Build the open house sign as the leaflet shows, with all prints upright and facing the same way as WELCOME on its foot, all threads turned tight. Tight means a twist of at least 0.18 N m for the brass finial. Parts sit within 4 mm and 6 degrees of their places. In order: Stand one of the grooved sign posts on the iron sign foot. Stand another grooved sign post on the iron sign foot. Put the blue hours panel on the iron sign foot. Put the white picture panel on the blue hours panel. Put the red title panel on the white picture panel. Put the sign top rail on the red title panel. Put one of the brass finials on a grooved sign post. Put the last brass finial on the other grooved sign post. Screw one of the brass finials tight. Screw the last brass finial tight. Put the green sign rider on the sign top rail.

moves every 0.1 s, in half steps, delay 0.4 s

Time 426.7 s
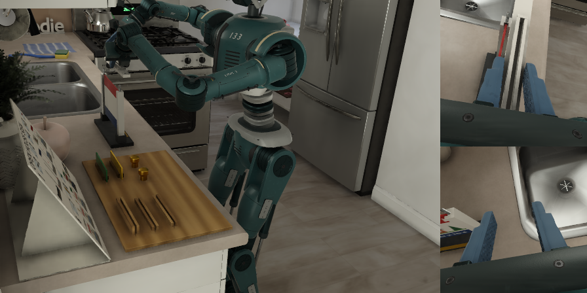C524 R400611722433567468456500590042e484591796 L416615664466564568589500545023e486609580

L492526497
L497524498
L498522499
L500522500502500501500
L500518500
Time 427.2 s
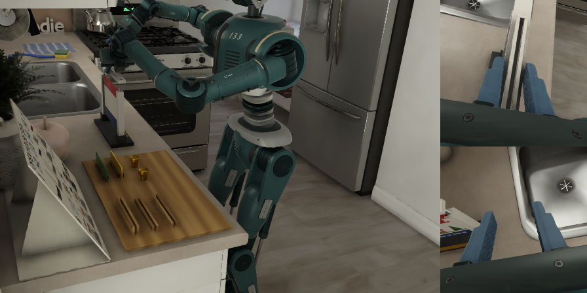C524 R400611722433567468456500590042e484591796 L413620662466564568589499545023e486611581

L500512500
L500508500
hold
hold
L500502500500500500517
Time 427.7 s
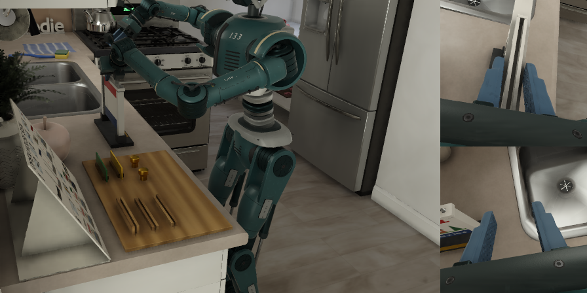C524 R400611722433567468456500590042e484591796 L412626662466564569589500545023e487615581

hold
L500500500
hold
L500498500
L501492498
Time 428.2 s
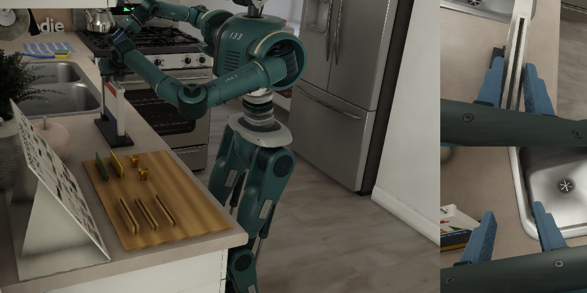C524 R400611722433567468456500590042e484591796 L412627662465564569589500545027e487615581

R498500499500500500503 L502482494
R494496494503496499500 L507472481
R492492486506492499500 L517468466498498499500
R502490471508488498500 L526466443499494497500
R513486454511482497500 L536468421498490496500
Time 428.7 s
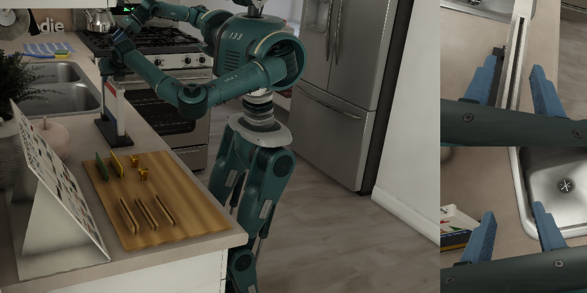C524 R400611722433567468456500590042e484591796 L412627662465564569589500545040e487615581

R523482429515474495500 L545474403497486498500
R533478410519470493500 L551486393497484498500
R542480392519468493500 L553498389496484495500
R552484377519466493500 L557506387496482495500
R563496367520466494500e382478402 L559516391496482495500
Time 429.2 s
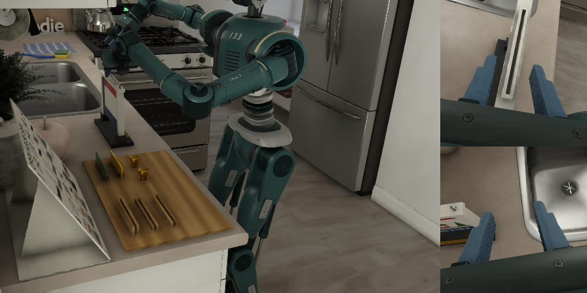C524 R400609716437570466448496585045e477591794 L418619650463565567587499549040e493611571

R573506362520468494500e387472384 L561522392496482495500
R585522365520468494500e401470369 L562526390496482495500
R595538371520466491500 L562526390496482495500
R603546385519464493500 L562526390496482495500
R607550402519466493500 L562526390496482495500
